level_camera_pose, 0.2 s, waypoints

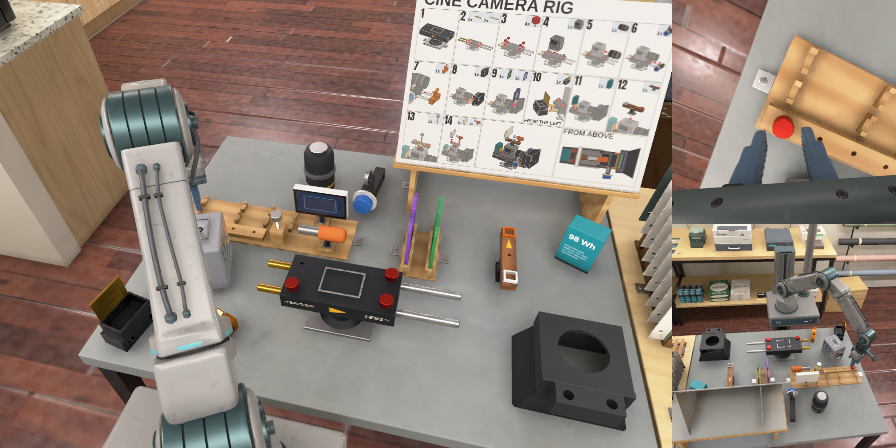R -347 730 792, 0 100 0, 96 0 28, 34. Base. Camera 795, -2 71 71, 100 2 0
R413683448500600500596500528034 B500500500

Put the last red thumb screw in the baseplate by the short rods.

R413685448500600500596500529034
